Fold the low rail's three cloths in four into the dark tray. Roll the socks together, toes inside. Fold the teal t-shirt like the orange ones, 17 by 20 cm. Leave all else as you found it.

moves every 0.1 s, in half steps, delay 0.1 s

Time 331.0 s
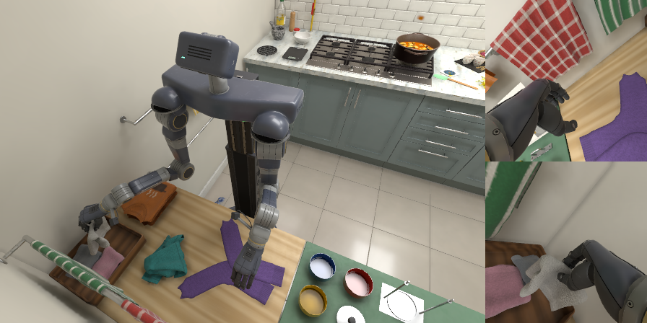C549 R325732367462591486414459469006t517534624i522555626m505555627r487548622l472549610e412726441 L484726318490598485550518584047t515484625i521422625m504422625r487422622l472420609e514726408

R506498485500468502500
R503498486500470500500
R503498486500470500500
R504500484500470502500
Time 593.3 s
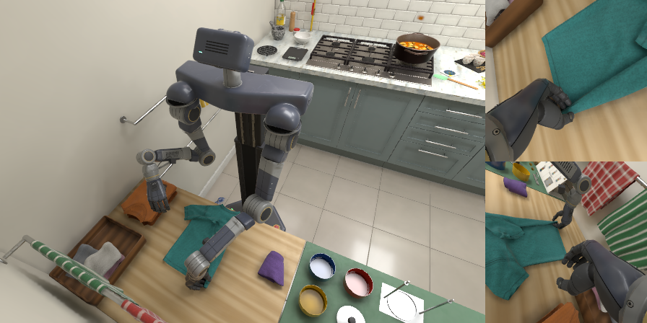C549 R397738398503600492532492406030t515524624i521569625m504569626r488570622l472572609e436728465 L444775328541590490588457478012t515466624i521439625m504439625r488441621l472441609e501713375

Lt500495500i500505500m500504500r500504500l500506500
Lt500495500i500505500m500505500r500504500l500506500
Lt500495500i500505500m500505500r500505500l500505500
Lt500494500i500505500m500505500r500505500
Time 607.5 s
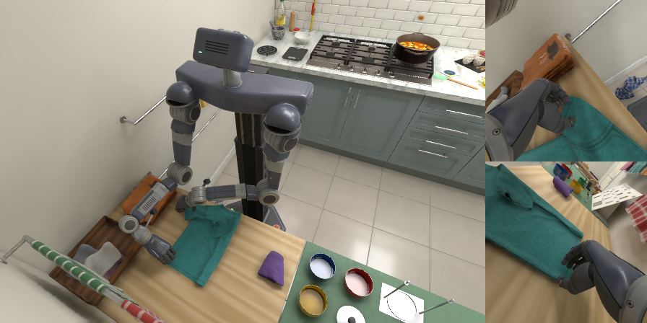C549 R398773356505600498588495453025t514527624i521567625m504567626r488567622l473569610e412720429 L414773413500600500590500456031t515476624i521430625m504430625r488430621l472428609e513727404

R502512500 L502512500
L502506500
hold
hold
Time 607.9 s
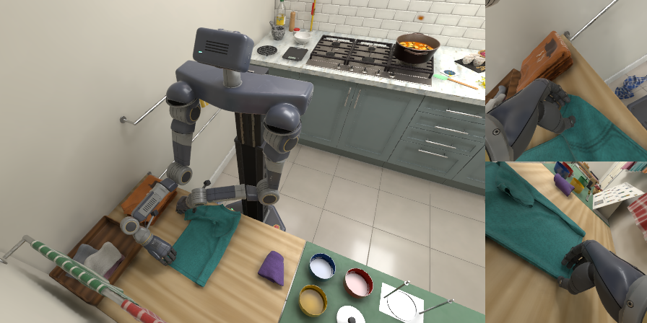C549 R398776356505600498588495453025t514527624i521567625m504567626r488567622l473569610e412720429 L414776413500600500590500456031t515476624i521430625m504430625r488430621l472428609e513727404

R501500502
hold
R501502502 L501500502
R502502500 L501504502
R502504500 L502504500
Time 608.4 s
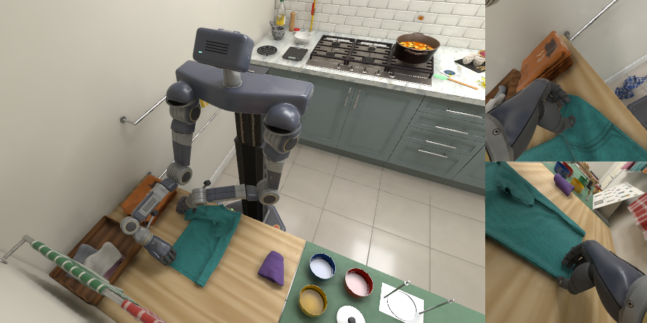C549 R398776356505600498588495453025t514527624i521567625m504567626r488567622l473569610e412720429 L414776413500600500590500456031t515476624i521430625m504430625r488430621l472428609e513727404

L502504500
R504502501 L502504500
R502504500 L502504500
R501504502 L501504502
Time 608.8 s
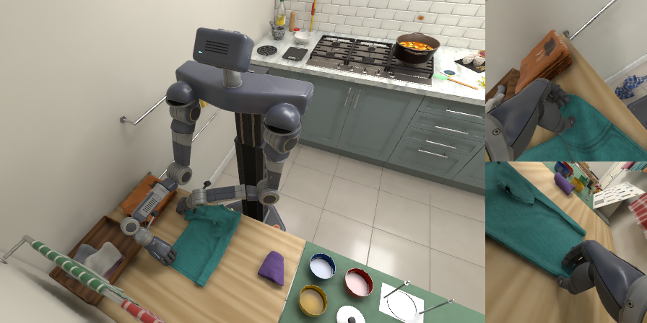C549 R398777356505600498588495453025t514527624i521567625m504567626r488567622l473569610e412720429 L414777413500600500590500456031t515476624i521430625m504430625r488430621l472428609e513727404

R501502502 L501504502
R502504500 L502504500
R502504500 L502506500
R501498502 L502498500
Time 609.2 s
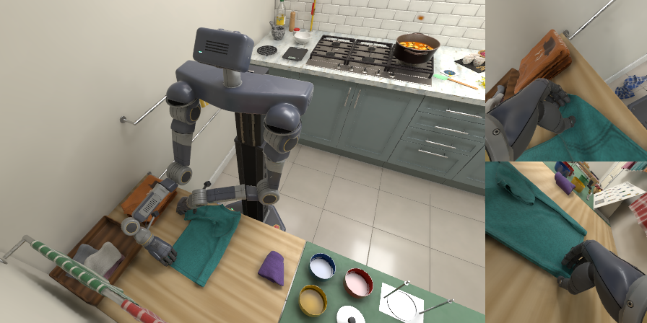C549 R398778356505600498588495453025t515527624i521567625m504567626r488567622l473569610e412720429 L414778413500600500590500456031t515476624i521431625m504431625r488430621l472428609e513727404

hold
hold
hold
hold
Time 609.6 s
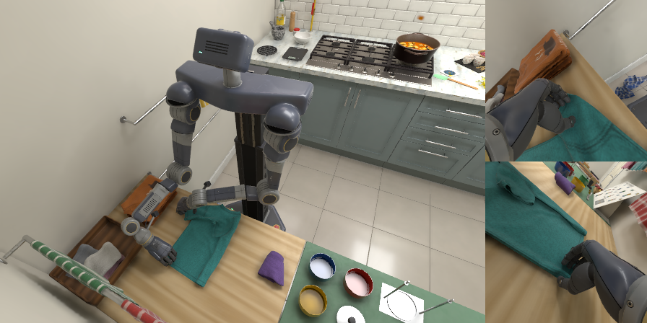C549 R398778356505600498588495453025t515527624i521567625m504567626r488567622l473569610e412720429 L414778413500600500590500456031t515476624i521431625m504430625r488430621l472428609e513727404

hold
R502500500t500505500i500495500m500495500r500495500l500495500 Lt500495500i500505500m500505500r500504500l500505500
L502502500
R502502500i500494500m500494500r500495500l500495500 L502504500t500495500i500505500m500505500r500504500l500505500
Rt500504500i500494500m500494500r500495500l500494500 Lt500495500i500505500m500505500r500504500l500505500
Ri500494500m500494500r500495500l500494500 Li500505500m500505500r500504500l500505500
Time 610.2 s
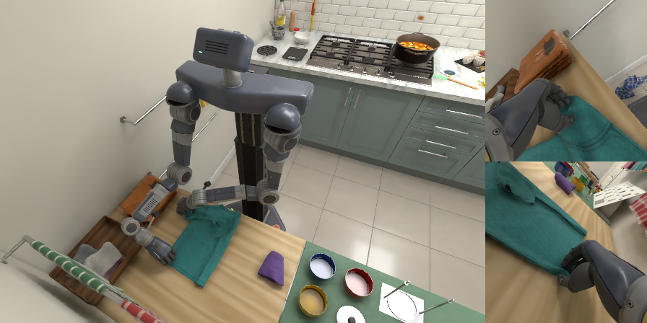C549 R398778356505600498588495453016t515531624i521562626m504562626r488562622l473564610e412720429 L414778413500600500590500456022t515472624i521435625m504435625r488434621l472433609e513727404

R502504500t500504500i500494499m500494499r500495500l500494500 L502504500t500495500i500506500m500505500r500504500l500505500
Rt500504500i500493499m500494499r500495500l500494500 Lt500495500i500506500m500505500r500504500l500505500
Rt500504500i500494500m500495500r500495500l500494500 L504506501t500495500i500506500m500505500r500504500l500505500
Rt500505500m500496500r500495500l500494500 L504506501t500494500i500506500m500505500r500504500l500505500
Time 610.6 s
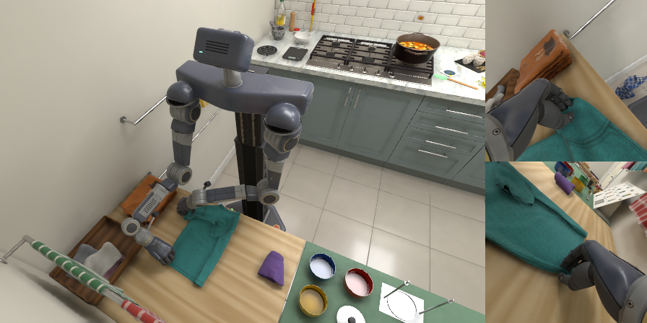C549 R398778355505600497588495453005t515535624i521555625m504555625r488556622l472557610e412719429 L414778413500600500590500456010t515467625i521441626m504441625r488439621l472440609e513727404

Rt500506500i500494499m500495500r500495500l500494499 Lt500494500i500506500m500505500r500505500l500505500
Rt500507500m500495500r500495500 L504504501t500494500i500507499m500505500r500505500l500505500
R501504502i500495498m500495499r500496500 Lt500493500i500508498m500505500r500505500l500505500
R501504502t501513496i499492497m500497498 Lt500491499i500506498m500506499r500505500l500505500
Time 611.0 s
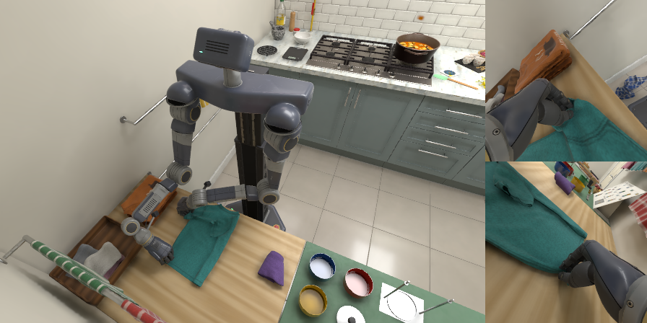C549 R398777355504600497588495453000t515536626i522552626m504551626r487550622l472549609e412719429 L414778413500600500590500456000t515462625i521447626m504447626r488445622l472446609e513727404

R501504502t502524490i498486494m500493496 L502506500t501489496i499507497m500503498r500507500
Rt503534484i497481492m501491495 Lt502478491i498513495m501506497
R501502502 Lt504467485i498518492m501508495
R503502503 L504504499t504465484i498519492m501509496
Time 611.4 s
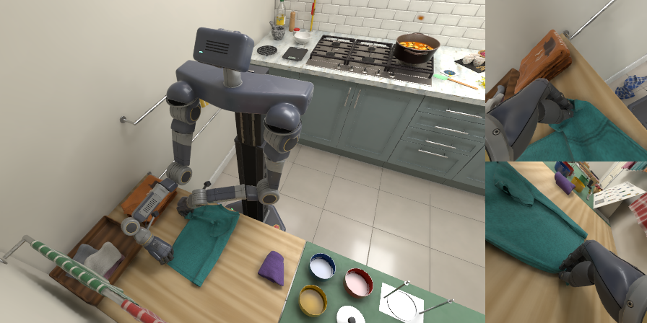C549 R398778355504600498588495453000t515538625i522551626m504550626r488547622l472549609e412720429 L414778413500600500590500456000t514462626i521449626m504450625r488452622l472451609e513727404

R504502501 L506504500
R506502500 L509504498
R508502500 L509504498
R508502500 L509504498
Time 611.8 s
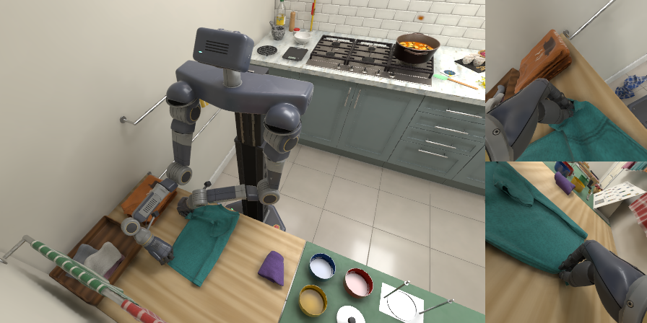C549 R399778355504600498588495453000t514538625i522550625m505550626r488547622l472549609e412720429 L415778413500600500590500456000t515461626i523449626m505450626r488453622l472451609e514727404

R509502498 L511504499
L511506497
R506502500 L511506497
R508502500 L511504499
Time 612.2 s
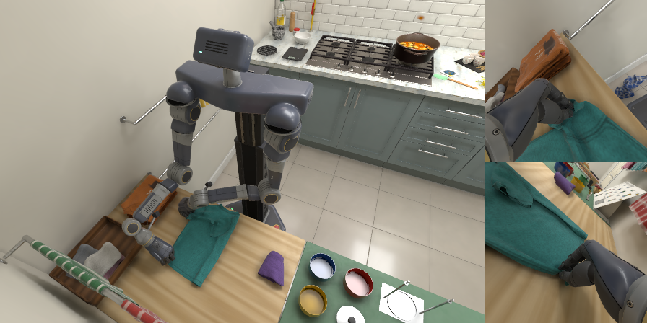C549 R400778355504600498588495453000t514538625i522550625m505550626r488547622l472549609e413720429 L416778412500600500590500456000t515461626i523449626m505450626r488453622l472451609e515727404

R509502498 L509504498
L509506498
R506502500
hold
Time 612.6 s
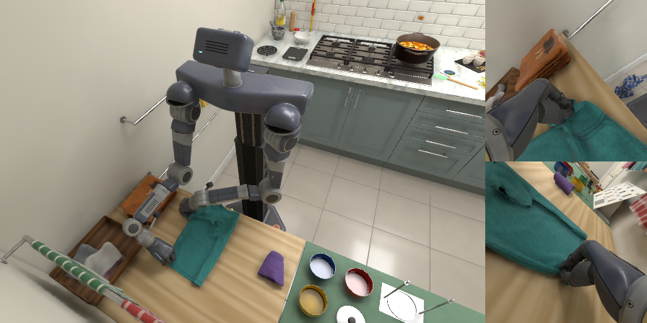C549 R400778354504600498588495453000t514538625i522550625m505550626r488547622l472549609e413720429 L417778412500600500590500456000t515461626i523449626m505450626r488453622l472451609e516728405

hold
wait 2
R504498501 L506500500
R506496501501498502500 L509494498502500500500
R506492501503498505500 L509488498501500502500
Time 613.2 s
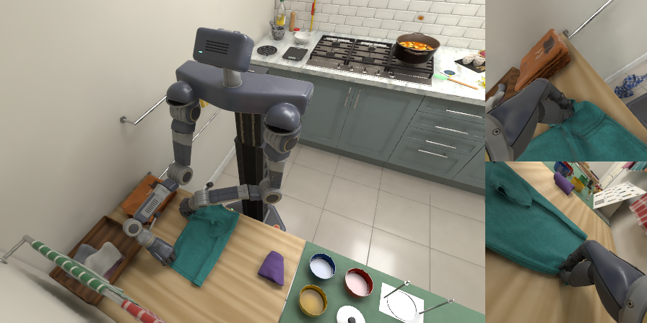C549 R401777354504600498588495453000t514538625i522550625m505550626r488547622l472549609e413720429 L417777412500600500590500456000t515461626i523449626m505450626r488453622l472451609e516728405

R506490501503500505500 L506484500501502502500
R506490501501500504500 L506484500501502502500
R504490501501500504500 L506484500501500502500
R504490499504500507500 L511482497503500505500
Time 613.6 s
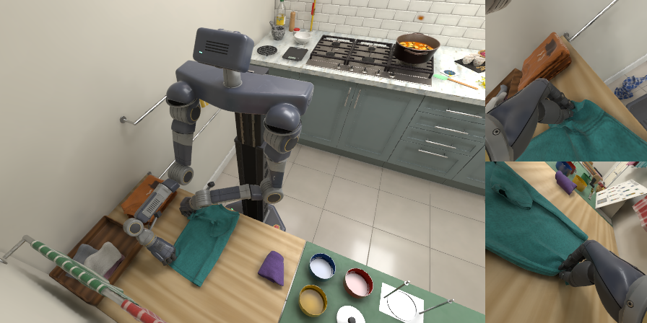C549 R402776354501600499588499453000t514538625i523550625m505550626r488547622l472549609e414720429 L419775411498600501589502455000t515461626i523449626m505450626r488453622l472451609e518728406

R507490498506500510500 L517480492504500507500
R509490496506500510500 L519480490504500509500
R511490497505500512500 L520480493504500509500
R509488498505500512500 L519480490504500507500
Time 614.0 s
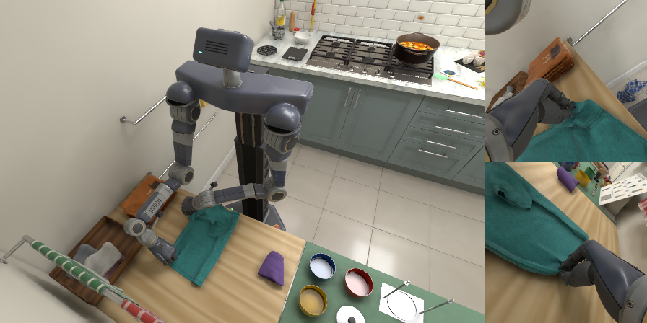C549 R402774354495600503588506454000t514538625i523550625m505550626r488547622l472549609e415720429 L421771410493600504589508456000t515461626i523449626m505450626r488453622l472451609e522728409

R509490498506500510500 L519480490502500507500
R509492496504500509500 L523484491502500507500
R511496497506500510500 L525488490504500507500
R511496497506500510500 L528490487504500507500
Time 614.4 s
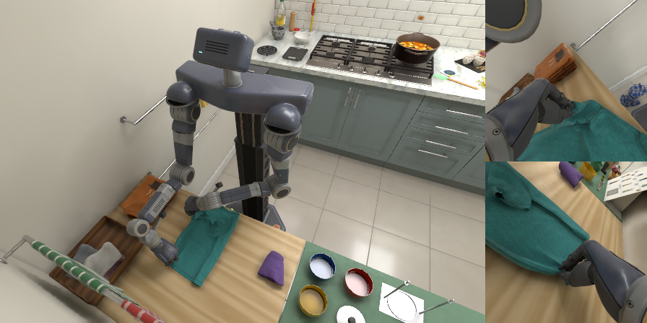C549 R404772353487599507587515454000t514538625i523550625m505550626r488547622l472549609e416720428 L425766408487599506589514456000t515461626i523449626m505450626r488453622l472451609e526729413

R511494497505500512500 L528490487504500507500
R511494497503500511500 L528488487502500507500
R511496497504500509500 L528490488502500507500
R511496499506500510500 L526490488505500505500
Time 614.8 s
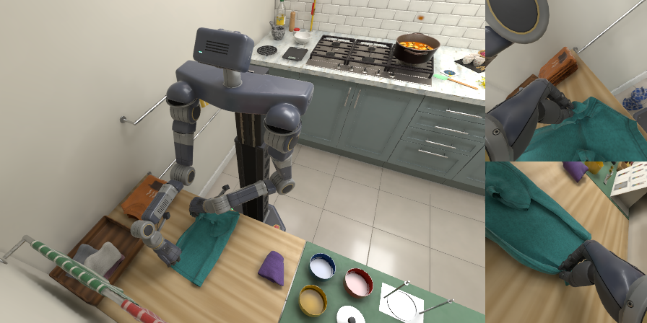C549 R406771352479597511586524455000t514539625i523550625m505550626r488547622l472549609e417720427 L431764405481598509588521457000t515461626i523449626m505450626r488453622l472451609e531728418

R511496497506500510500 L526490488505500505500
R509498496506500510500 L526496488502500507500
R511500497506500510500 L528504487502500507500
R511502497504500509500 L528506488504500507500
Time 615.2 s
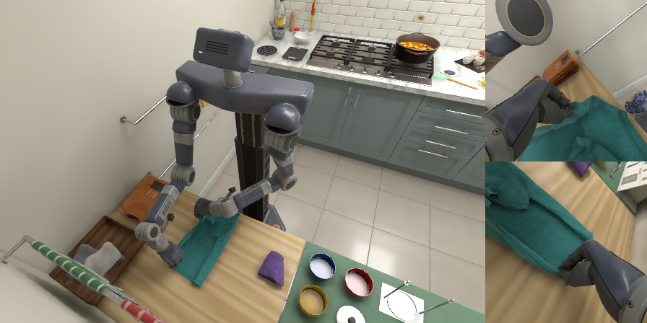C549 R408771351471595515584532456000t514539625i523550625m505550626r488547622l472549609e417719425 L437762402476596512586527457000t515461626i523449626m505450626r488453622l472451609e534728423

R511502497504500509500 L526506488504500507500
R511500497505500512500 L526506488502500507500
R512500495505500512500 L526506488502500507500
R511502497506500510500 L528506488503500505500
